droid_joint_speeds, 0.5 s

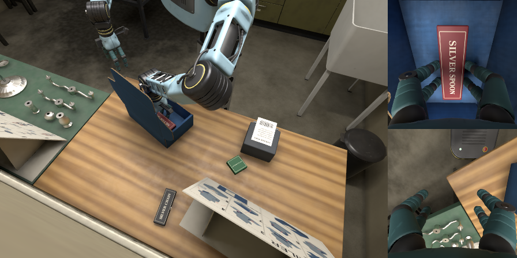R joints 24 56 -52 129 52 -93 -31, 332 -199 129, 0 0 -100, -2 100 0, 88, tips 19 -52 131, 19 53 131, -19 52 131, -19 -52 131. L joints 71 36 -120 112 57 -61 -81, 320 121 26, 0 0 -100, 98 17 0, 39, tips 19 27 131, 19 -28 131, -19 -28 131, -19 28 131. Torso joints 791. Base. Camera 532 641 776, -33 -43 -84, -80 60 0

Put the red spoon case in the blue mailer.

[0.00, 0.00, 0.00, 0.00, 0.00, 0.00, 0.00, 0.34, 0.000, 0.000, 0.000, 0.000, -0.001, 0.000, 0.000, 0.001, 0.000, 0.000, 0.000, 0.000, 0.00, -0.01, -0.01, -0.01, 0.00, 0.01, 0.00, 0.51, 0.000, 0.038, 0.006, 0.000, -0.047, 0.008, 0.000, -0.047, 0.008, 0.000, 0.048, 0.008, 0.000, 0.000, 0.000, 0.000]
